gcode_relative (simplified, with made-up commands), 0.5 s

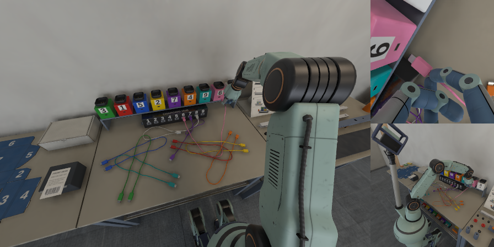R 600 -198 148, 34 2 -94, -94 -8 -34, 11, tips 0 28 102, 5 2 144, -7 1 144. Base. Camera 60 191 644, 64 -16 -75, -24 -97 0

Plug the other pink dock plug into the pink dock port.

G91 G1 X6.6 Y0.8 Z-0.9 A0.0 B0.0 C0.3 S9.0
